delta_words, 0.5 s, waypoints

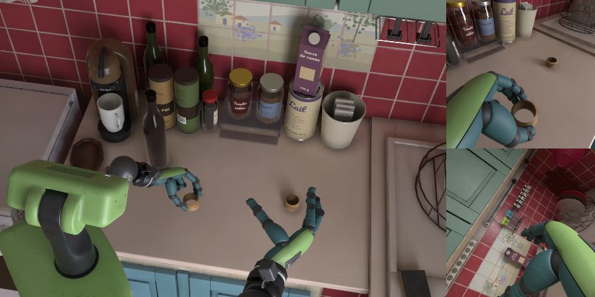R 127 924 617, -22 -6 97, 97 5 22, 96, tips 15 -12 123, 21 106 124, 4 106 125, -13 107 122, -28 104 102. L -65 1379 920, 51 78 -37, -58 0 -81, 39, tips 15 -17 124, 24 -71 125, 7 -70 126, -9 -41 60, -21 -40 54. Camera 1495, 1 78 62, 100 -2 0

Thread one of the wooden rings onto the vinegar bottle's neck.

R right 0 L right 1 up 108 away 61 ccw 2 close 15t500494499i500503500m500505499r500500500l500500500
